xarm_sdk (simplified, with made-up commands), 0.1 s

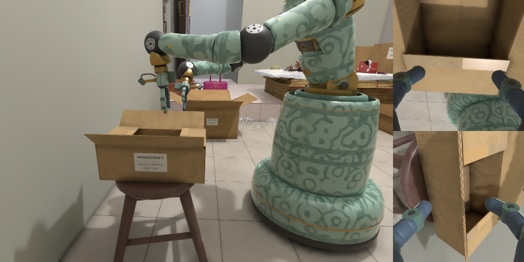R 531 35 456, 0 76 -65, 0 65 76, 40, tips 0 -26 97, 0 25 97. L 565 199 477, -13 0 -99, 0 -100 0, 50, tips 0 31 96, 0 -30 97. Camera 460 829 613, 3 -95 -31, -100 -4 2
right.set_servo_cartesian([531.4, 34.6, 455.7, 130.9, -0.1, 179.9])
right.set_gripper_position(406)
right.move_thumb(0.0, -25.7, 96.5)
right.move_index(0.0, 25.0, 96.7)
left.set_servo_cartesian([565.5, 199.1, 477.2, -179.8, 7.4, 0.1])
left.set_gripper_position(506)
left.move_thumb(0.0, 30.5, 96.2)
left.move_index(0.0, -29.9, 96.9)

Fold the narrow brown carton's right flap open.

right.set_servo_cartesian([534.5, 36.8, 452.5, 129.9, 0.1, 179.9])
right.set_gripper_position(402)
right.move_thumb(0.0, -25.5, 96.5)
right.move_index(0.0, 24.8, 96.6)
left.set_servo_cartesian([569.8, 196.8, 473.6, -179.8, 7.6, 0.0])
left.set_gripper_position(511)
left.move_thumb(0.0, 30.2, 96.2)
left.move_index(0.0, -30.2, 96.9)
